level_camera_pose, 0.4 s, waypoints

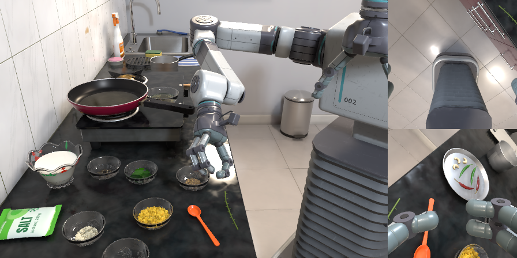R 46 430 594, 5 59 -80, -67 -58 -47, 26, tips 0 -22 130, 12 21 131, -12 21 131. L 298 232 552, 0 100 0, -72 0 69, 126, tips 0 75 145, 12 -74 147, -12 -74 147. Camera 563, 0 46 89, 100 -1 0
R511607398505559420433442453026t500500500i500500500m500500500 L574558388500600500428500569126t500500500i500500500m500500500

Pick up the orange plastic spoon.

R510618390502591460420477444026i500500499m500500499 L575558388
